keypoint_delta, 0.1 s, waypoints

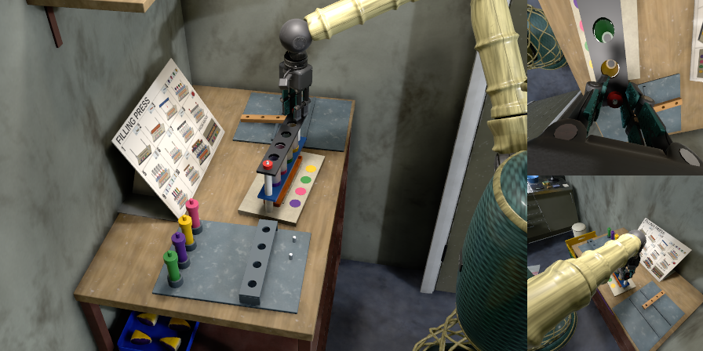R 59 943 1357, -1 100 0, -71 0 71, 31. Camera 1140, -2 66 75, 100 3 0

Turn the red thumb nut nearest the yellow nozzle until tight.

R519500523500500506504500497
